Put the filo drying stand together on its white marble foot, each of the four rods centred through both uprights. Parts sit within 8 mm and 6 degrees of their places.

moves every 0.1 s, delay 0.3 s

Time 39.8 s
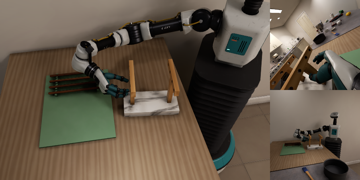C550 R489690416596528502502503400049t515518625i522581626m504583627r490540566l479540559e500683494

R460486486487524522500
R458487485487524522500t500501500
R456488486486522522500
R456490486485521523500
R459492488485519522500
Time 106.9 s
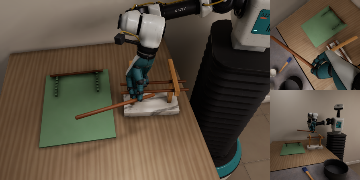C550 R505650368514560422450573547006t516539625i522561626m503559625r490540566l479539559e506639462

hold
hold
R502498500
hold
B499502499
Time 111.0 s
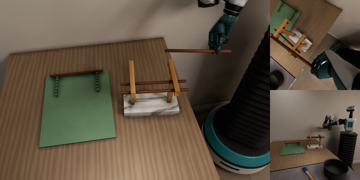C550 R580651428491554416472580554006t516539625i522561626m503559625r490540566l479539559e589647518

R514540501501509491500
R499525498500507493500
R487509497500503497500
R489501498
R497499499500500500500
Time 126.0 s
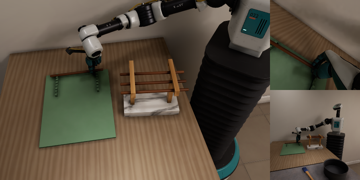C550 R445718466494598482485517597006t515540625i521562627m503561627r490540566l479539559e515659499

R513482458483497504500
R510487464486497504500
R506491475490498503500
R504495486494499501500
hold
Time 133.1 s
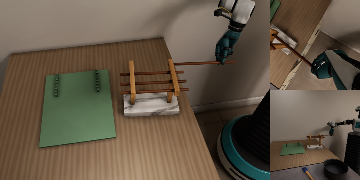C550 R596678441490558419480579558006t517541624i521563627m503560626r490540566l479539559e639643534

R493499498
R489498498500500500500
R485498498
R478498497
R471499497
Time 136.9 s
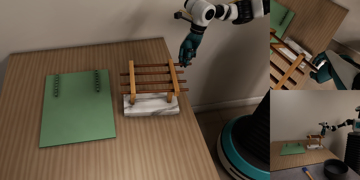C550 R556680439490558419480578559025t516528624i522569626m505568626r490540566l479539559e630658503

R509490493
R496491492
R486494495
R480497497
R479498498
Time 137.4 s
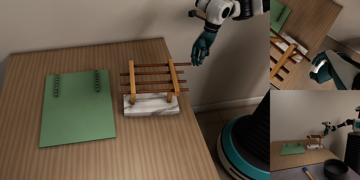C550 R569677437490558419480578559024t515527624i524566626m506567625r490540566l479539559e633659511

R482498498
R486498499
R494498499
R499498500
hold
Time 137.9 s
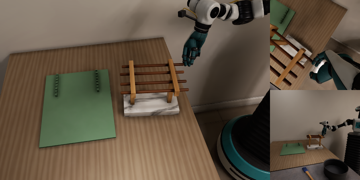C550 R558676436491558419480578559024t515527624i524566626m506567625r490540566l479539559e629658502

hold
hold
R511497501t500488500i500512500m500512500
R521496501t500482500i500518500m500518500
R531493502
R538490502
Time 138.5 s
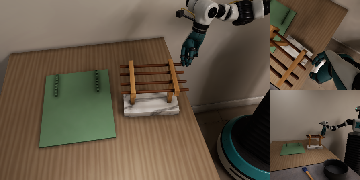C550 R557676436490558419480578559025t515527624i524567626m506567625r490540566l479539559e629657500

R540486502
R539485502
R531486501
R521488501
R511492500
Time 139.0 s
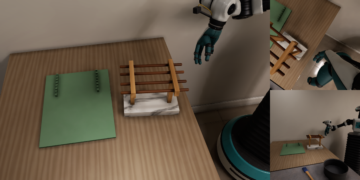C550 R575672437489558419480578559060t515510624i524584626m506584625r490540566l479539559e632658512

hold
hold
hold
hold
hold
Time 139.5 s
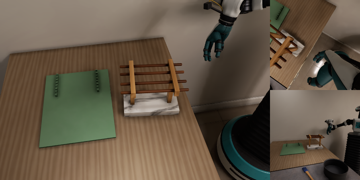C550 R582668437490558419480578559060t515509624i524584626m506585625r490540566l479539559e633655518

R501498499
hold
R500499499
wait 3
R502498499
hold
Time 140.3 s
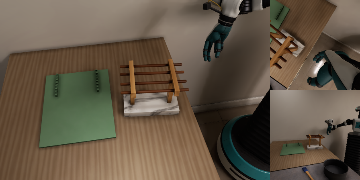C550 R582669437490558419480578559060t515509624i524584626m506585625r490540566l479539559e633655517

hold
hold
hold
hold
hold
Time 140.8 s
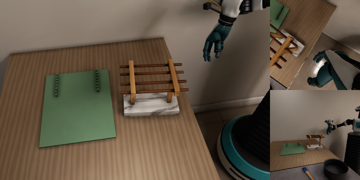C550 R582668437490558419480578559060t515509624i524584626m506585625r490540566l479539559e633655517

hold
hold
hold
hold
hold
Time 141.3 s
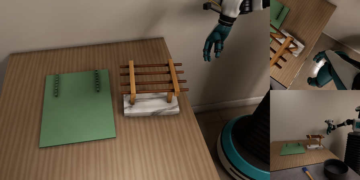C550 R582668437490558419480578559060t515509624i524584626m506585625r490540566l479539559e633655517

done
